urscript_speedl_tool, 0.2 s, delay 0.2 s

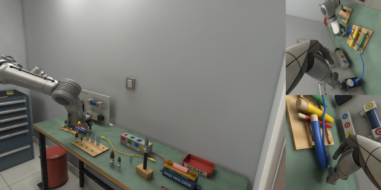R -355 547 1149, 42 90 12, -15 -6 99, 13, tips 16 30 122, 18 71 124, 7 47 80, -11 44 71. L -660 323 1335, 37 77 52, -82 0 58, 13, tips 16 -29 122, 18 -71 123, 7 -47 80, -10 -44 71. Base. Camera 567, 1 22 98, 100 -6 0

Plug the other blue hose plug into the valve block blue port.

speedl(in_tool([0.024, 0.001, 0.020, 0.02, 0.01, 0.01]), a=5) # right
rq_move(222) # right
set_thumb([0.000, 0.000, 0.000]) # right
set_index([0.000, 0.000, 0.000]) # right
set_middle([0.000, 0.000, 0.000]) # right
set_ring([0.000, 0.000, 0.000]) # right
speedl(in_tool([0.000, 0.000, 0.000, 0.00, 0.00, 0.00]), a=5) # left
rq_move(222) # left
set_thumb([0.000, 0.000, 0.000]) # left
set_index([0.000, 0.000, 0.000]) # left
set_middle([0.000, 0.000, 0.000]) # left
set_ring([0.000, 0.000, 0.000]) # left
set_base([0.000, 0.000, 0.00])
